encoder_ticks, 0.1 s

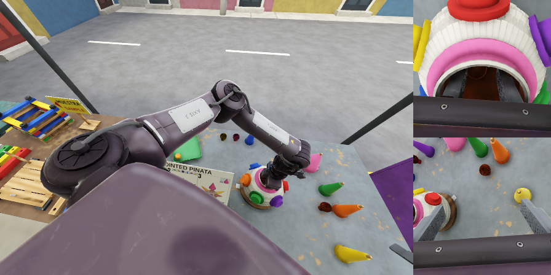R joints 74 115 -89 127 -39 6 115, 398 -401 1089, 54 26 -80, -10 -92 -37, 110. L joints 83 -1 -118 72 -62 1 98, 460 -34 900, 0 0 -100, -92 -39 0, 41. Torso joints 863. Base. Head 40 54. Camera 111 43 1565, 45 38 -81, 64 -77 0
2889,3355,1033,3494,1606,2115,3358,110,2996,2039,709,2870,1345,2064,3165,41,863,0,0,2048,2500,2658

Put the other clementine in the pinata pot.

2889,3355,1033,3494,1606,2115,3358,110,2996,2039,709,2871,1345,2064,3165,41,863,0,0,2048,2500,2658
